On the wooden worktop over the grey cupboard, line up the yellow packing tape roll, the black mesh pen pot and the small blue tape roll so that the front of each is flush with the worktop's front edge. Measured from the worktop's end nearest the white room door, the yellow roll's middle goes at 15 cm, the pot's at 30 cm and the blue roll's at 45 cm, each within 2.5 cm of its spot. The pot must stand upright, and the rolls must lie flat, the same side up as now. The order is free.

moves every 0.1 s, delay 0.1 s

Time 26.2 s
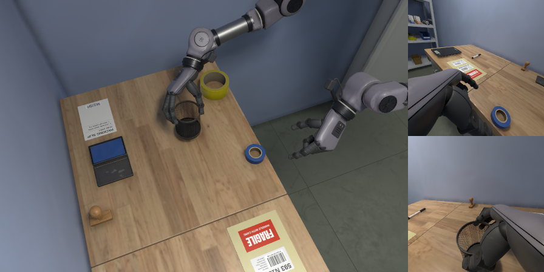C558 R489703398526574438411493454072t514505624i525591625m505593625r486588622l464586609e563663481 L563701372434574514513493599056t515502625i525406626m505456574r489460566l473463559e679651398

R546500517500493499500
R545500517499493499500
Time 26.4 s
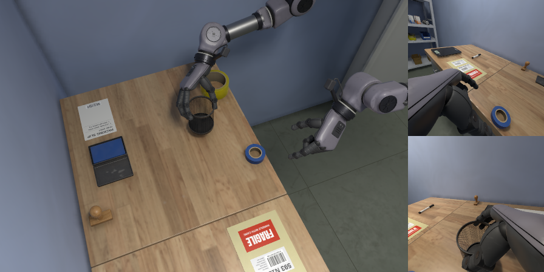C558 R500703402529574439414493450072t515505624i524591625m505593625r486588622l464586609e572666484 L563701372434574514513493599056t515502625i525406626m505456574r489460566l473463559e679651398

R545503517499494500500
R542507515500495500500
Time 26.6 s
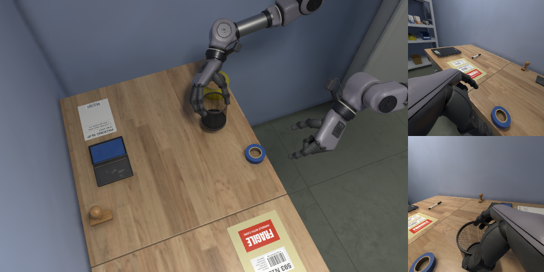C558 R510703406532574440416493446072t515505624i524591625m505593625r486588622l464586609e580667488 L563701372434574514513493599056t515502625i525406626m505456574r489460566l473463559e679651398

R532512511
R521516507499498499500
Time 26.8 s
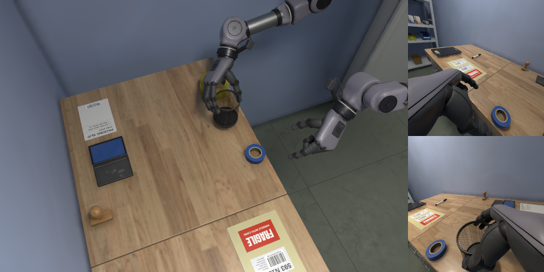C558 R519705409534574442418493444072t515505624i524591625m505593625r486588622l464586609e589668491 L563701372434574514513493599056t515502625i525406626m505456574r489460566l473463559e679651398

R512514504
R505509502
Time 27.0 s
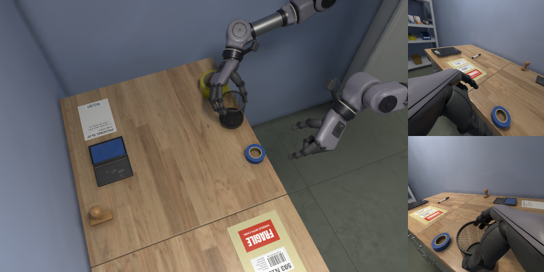C558 R523709410535573441418493443072t515505624i524591625m505593625r486588622l464586609e593668492 L563701372434574514513493599056t515502625i525406626m505456574r489460566l473463559e679651398

R501505501
hold
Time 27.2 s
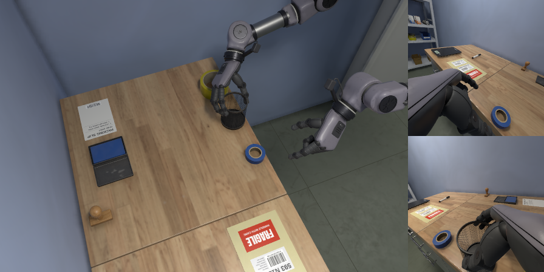C558 R523711411535573441418493443072t515505624i524591625m505593625r486588622l464586609e594668493 L563701372434574514513493599056t515502625i525406626m505456574r489460566l473463559e679651398

hold
Rt501521499i500490501m500493500
Rt500507500i500497500m500498500r500499500
Rt500499500i500501500m500501500r500501500
Rl500501500
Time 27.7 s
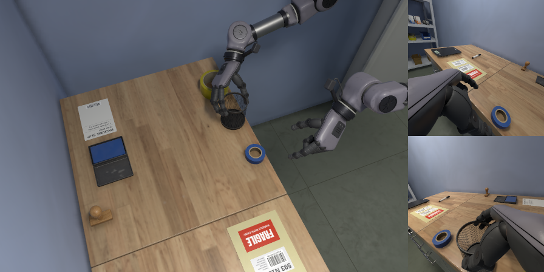C558 R523711411535573442418493443074t515504624i525591625m505593625r486588622l464586609e594668493 L563701372434574514513493599056t515502625i525406626m505456574r489460566l473463559e679651398

Ri500501500m500501500r500501500
Rt501500500m500501500r500502500l500499501
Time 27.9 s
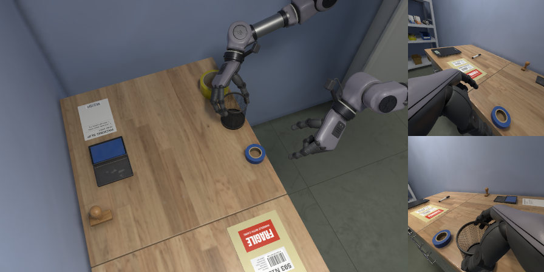C558 R523711411535573442418493443076t515502624i525592625m505594625r485589622l464587609e594668493 L563701372434574514513493599056t515502625i525406626m505456574r489460566l473463559e679651398

Rt500498500i500503500m500503500r500504500l500501500
Rt500492500i501506500m500506500r499508500l498507498
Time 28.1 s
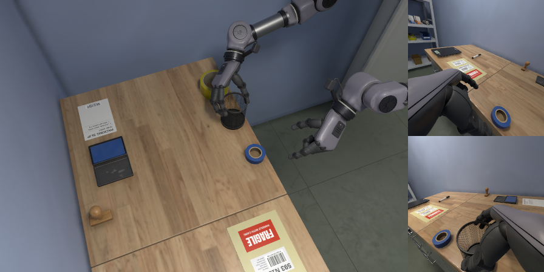C558 R523711411535573442418493443077t515502624i525593625m505595625r485590622l464587610e594668493 L563701372434574514513493599056t515502625i525406626m505456574r489460566l473463559e679651398

Rt500489500i501509500m500508500r499509500l498509497
Rt500493500i500505500m500505500
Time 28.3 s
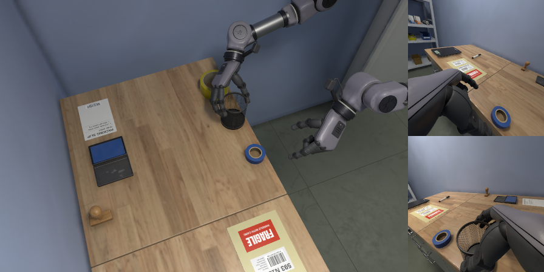C558 R523711411535573442418493443086t515497624i525597625m505598625r485595622l463590609e594668493 L563701372434574514513493599056t515502625i525406626m505456574r489460566l473463559e679651398

Rt500498500m500501500l499506497
hold
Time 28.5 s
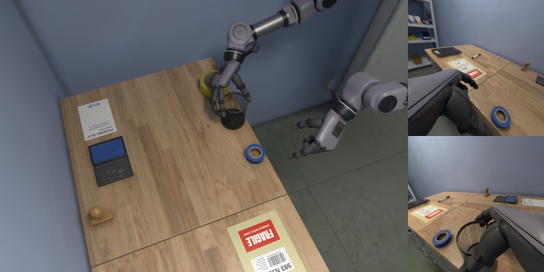C558 R523711411535573441418493443095t515492624i526601625m505602625r485599622l462595607e594668493 L563701372434574514513493599056t515502625i525406626m505456574r489460566l473463559e679651398

R500499501t500498500i500502500m500501500r500504500l499504498
R497493505t500497499i500503500m500502500l500502499
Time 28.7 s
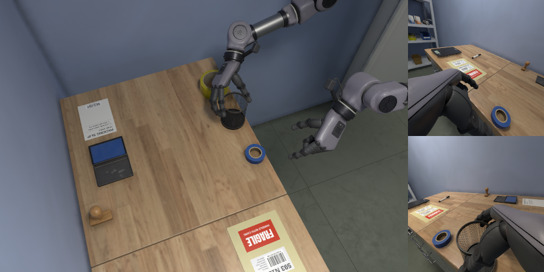C558 R523711411535573441418493443093t515493624i525601625m505601625r484600622l461597605e594668493 L563701372434574514513493599056t515502625i525406626m505456574r489460566l473463559e679651398

R493485511
R488475520l500501500
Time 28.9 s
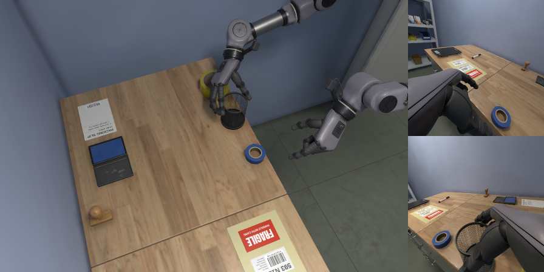C558 R522708412535573441418493443096t515490624i526604625m505603625r484603622l461599605e593668494 L563701372434574514513493599056t515502625i525406626m505456574r489460566l473463559e679651398

R485467526m500501500l500502499
R484466528l500501500
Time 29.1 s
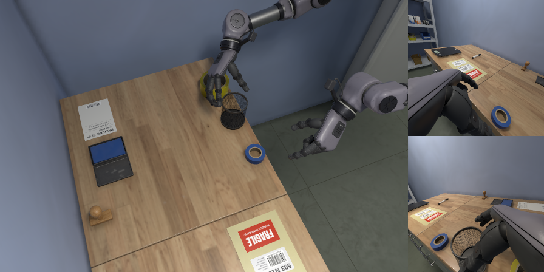C558 R519702417535573441418493443096t515490623i526604625m505603625r484603622l461600604e591668498 L563701372434574514513493599056t515502625i525406626m505456574r489460566l473463559e679651398

R484467527
R488474521
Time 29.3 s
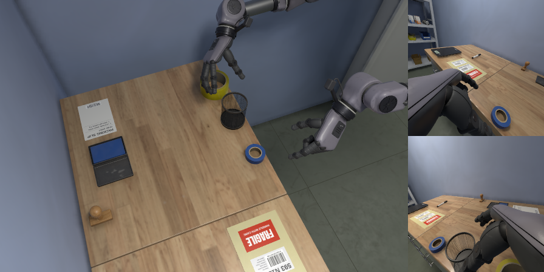C558 R516696422535573442418493443096t515490623i526604625m505604625r484603622l461600604e588668505 L563701372434574514513493599056t515502625i525406626m505456574r489460566l473463559e679651398

R492481514
R496490507
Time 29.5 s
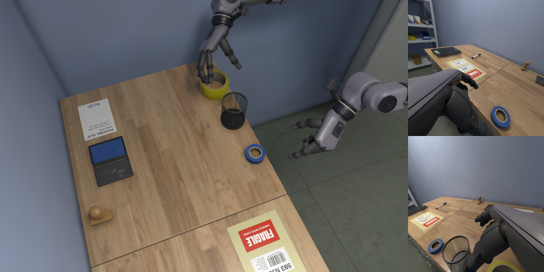C558 R513689428535573442418493443096t515490623i526604625m505604625r484603622l461600604e584667510 L563701372434574514513493599056t515502625i525406626m505456574r489460566l473463559e679651398

hold
R500500500500500500500
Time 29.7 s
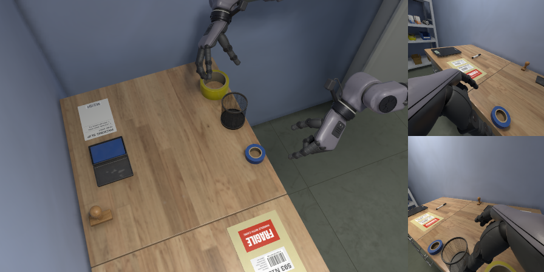C558 R512687429535573442418493443096t515490623i526604625m505604625r484603622l461600604e582666513 L563701372434574514513493599056t515502625i525406626m505456574r489460566l473463559e679651398

hold
hold
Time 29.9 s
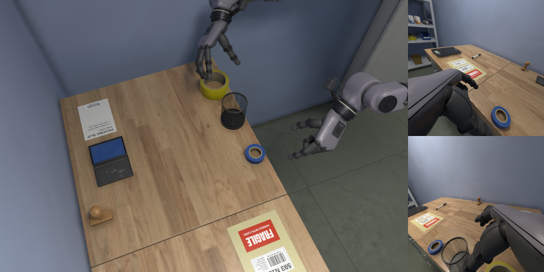C558 R512688429535573442418493443096t515490623i526604625m505604625r484603622l461600604e582666513 L563701372434574514513493599056t515502625i525406626m505456574r489460566l473463559e679651398

hold
hold
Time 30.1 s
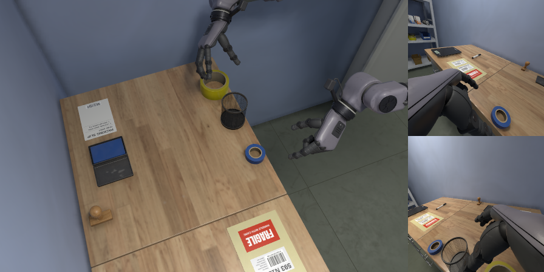C558 R512688429535573442418493443096t515490623i526604625m505604625r484603622l461600604e582666513 L563701372434574514513493599056t515502625i525406626m505456574r489460566l473463559e679651398

hold
hold
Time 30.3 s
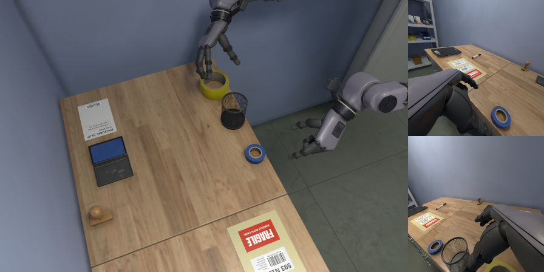C558 R512688429535573442418493443096t515490623i526604625m505604625r484603622l461600604e582666513 L563701372434574514513493599056t515502625i525406626m505456574r489460566l473463559e679651398

hold
hold
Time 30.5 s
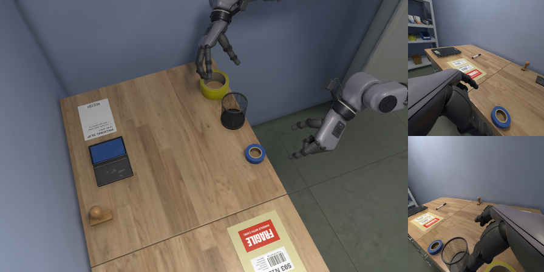C558 R512688429535573442418493443096t515490623i526604625m505604625r484603622l461600604e582666513 L563701372434574514513493599056t515502625i525406626m505456574r489460566l473463559e679651398

done
